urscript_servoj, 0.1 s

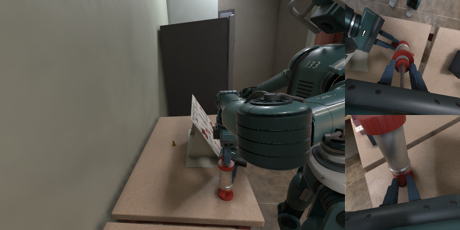R joints 58 19 -106 97 -143 12 20, 342 142 44, 9 85 -52, 99 -10 0, 19. L joints 95 53 -102 129 -93 81 -90, 346 183 183, 0 0 -100, -25 97 -1, 32. Torso joints 509. Base. Camera 276 705 555, 43 -83 -36, -90 -42 -10
servoj([1.0183, 0.3378, -1.8483, 1.7016, -2.4981, 0.2165, 0.3492]) # right
rq_move(211) # right
servoj([1.6531, 0.9303, -1.7875, 2.2432, -1.6286, 1.4170, -1.5787]) # left
rq_move(180) # left
set_torso([0.509])
set_base([0.000, 0.000, 0.0000])

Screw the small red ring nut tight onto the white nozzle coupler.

servoj([1.0175, 0.3360, -1.8515, 1.6963, -2.4978, 0.2100, 0.3472]) # right
rq_move(254) # right
servoj([1.6564, 0.9266, -1.8003, 2.2385, -1.6314, 1.4069, -1.8230]) # left
rq_move(193) # left
set_torso([0.510])
